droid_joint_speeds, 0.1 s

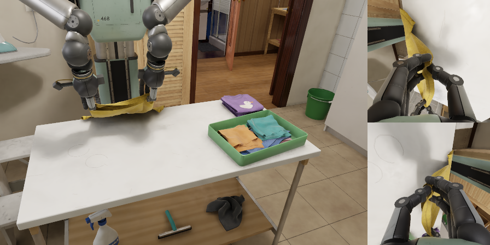R joints 112 25 -128 94 -66 40 -27, 475 -164 938, -38 7 -92, -92 -4 38, 0, tips 0 -3 143, 23 2 144, 0 14 148, -23 3 144. L joints 111 10 -125 87 -59 44 -13, 482 39 945, -37 -9 -92, 93 -2 -37, 1, tips 0 4 143, 23 -4 144, 0 -14 147, -23 -6 145. Torso joints 733. Base. Camera 1362 -164 1374, -80 32 -51, 35 94 3

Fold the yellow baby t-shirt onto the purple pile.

[-0.14, -0.09, -0.05, -0.33, 0.12, -0.13, -0.07, 1.00, 0.000, 0.000, 0.000, 0.000, 0.000, 0.000, 0.000, 0.000, 0.000, 0.000, 0.000, 0.000, -0.11, -0.17, -0.15, -0.36, 0.09, -0.08, -0.20, 1.00, 0.000, 0.000, 0.000, 0.000, 0.000, 0.000, 0.000, 0.000, 0.000, 0.000, 0.000, 0.000, 0.000, 0.000, 0.000, 0.00]
